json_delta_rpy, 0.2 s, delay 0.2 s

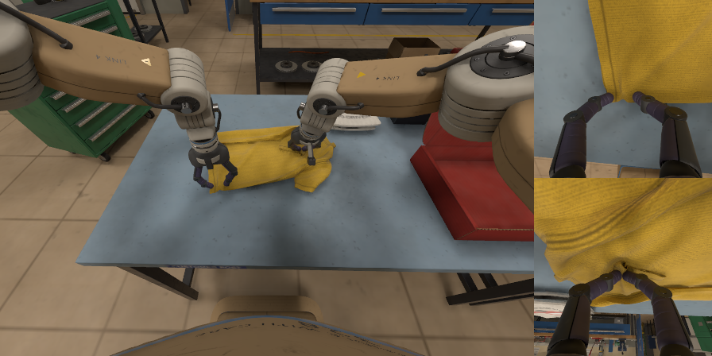R 583 -112 24, 46 -1 -89, 0 100 0, 0, tips 0 -10 145, 0 7 145. L 444 138 22, 0 0 -100, 19 -98 0, 27, tips 0 22 146, 0 -21 146. Base. Head 0 52. Camera 105 0 484, 61 0 -79, 0 -100 0

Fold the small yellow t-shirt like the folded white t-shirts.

{"right": {"grip": 0.21, "thumb": {"thumb_x": 0.0, "thumb_y": -2.2, "thumb_z": 0.1}, "index": {"index_x": 0.0, "index_y": 2.2, "index_z": -0.1}}, "left": {"position": {"x": 0.3, "y": -0.4, "z": -1.7}}}
